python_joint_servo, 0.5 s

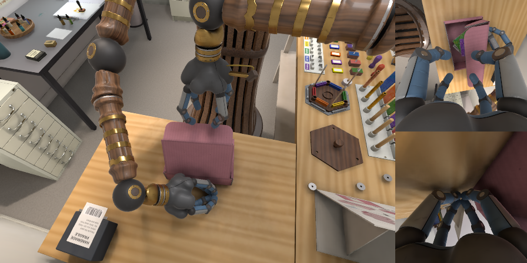R joints 18 52 -78 50 106 -75 -119, 690 70 27, -34 70 -63, -58 37 73, 4, tips 0 -13 178, 13 0 177, 0 11 178, -12 -1 178. L joints 29 85 -100 129 68 -87 -31, 513 13 243, 20 0 -98, 67 73 14, 72, tips 0 46 179, 46 0 179, 0 -45 179, -46 0 179. Torso joints 432. Base. Camera 863 107 728, -50 -18 -85, -26 97 -5
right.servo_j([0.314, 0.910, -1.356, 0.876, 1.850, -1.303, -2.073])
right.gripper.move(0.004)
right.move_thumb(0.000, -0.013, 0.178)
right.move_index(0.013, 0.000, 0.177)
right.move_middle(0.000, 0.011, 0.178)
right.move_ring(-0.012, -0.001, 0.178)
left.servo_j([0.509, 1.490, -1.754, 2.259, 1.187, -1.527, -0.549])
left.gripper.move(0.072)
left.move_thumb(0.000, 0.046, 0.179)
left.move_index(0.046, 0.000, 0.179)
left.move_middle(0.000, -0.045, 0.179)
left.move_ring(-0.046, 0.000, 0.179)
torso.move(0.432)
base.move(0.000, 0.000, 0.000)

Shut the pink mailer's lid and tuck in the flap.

right.servo_j([0.328, 0.910, -1.364, 0.897, 1.837, -1.299, -2.048])
right.gripper.move(0.000)
right.move_thumb(0.000, -0.011, 0.177)
right.move_index(0.012, 0.001, 0.176)
right.move_middle(0.000, 0.008, 0.177)
right.move_ring(-0.009, 0.000, 0.176)
left.servo_j([0.481, 1.460, -1.680, 2.010, 1.376, -1.517, -0.702])
left.gripper.move(0.073)
left.move_middle(0.000, -0.046, 0.179)
